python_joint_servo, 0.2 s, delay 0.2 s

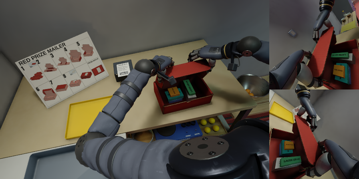R joints 35 38 -46 111 38 -52 8, 554 -88 181, 30 12 -95, 68 67 30, 76, tips 16 1 124, 21 93 126, 4 91 125, -12 92 122, -27 91 108. L joints 44 40 -54 104 54 -45 -5, 569 78 188, 29 -16 -94, -54 78 -30, 77, tips 16 0 124, 24 -92 125, 6 -92 125, -10 -41 64, -21 -39 60. Torso joints 781. Base. Camera 39 307 739, 66 -9 -75, -27 -95 -13
right.servo_j([0.603, 0.661, -0.805, 1.934, 0.663, -0.907, 0.139])
right.gripper.move(0.076)
right.move_thumb(0.016, 0.001, 0.124)
right.move_index(0.021, 0.093, 0.126)
right.move_middle(0.004, 0.091, 0.125)
right.move_ring(-0.012, 0.092, 0.122)
right.move_little(-0.027, 0.091, 0.108)
left.servo_j([0.769, 0.702, -0.945, 1.818, 0.949, -0.780, -0.094])
left.gripper.move(0.077)
left.move_thumb(0.016, 0.000, 0.124)
left.move_index(0.024, -0.092, 0.125)
left.move_middle(0.006, -0.092, 0.125)
left.move_ring(-0.010, -0.041, 0.064)
left.move_little(-0.021, -0.039, 0.060)
torso.move(0.781)
base.move(0.000, 0.000, 0.000)

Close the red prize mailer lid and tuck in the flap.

right.servo_j([0.425, 0.720, -0.792, 1.969, 0.584, -0.643, 0.104])
right.gripper.move(0.071)
right.move_thumb(0.016, 0.005, 0.125)
right.move_index(0.021, 0.092, 0.126)
right.move_middle(0.004, 0.090, 0.125)
right.move_ring(-0.012, 0.088, 0.122)
right.move_little(-0.027, 0.089, 0.109)
left.servo_j([0.620, 0.774, -0.959, 1.833, 1.009, -0.512, -0.230])
left.gripper.move(0.072)
left.move_thumb(0.018, -0.005, 0.125)
left.move_ring(-0.010, -0.040, 0.068)
left.move_little(-0.021, -0.039, 0.059)
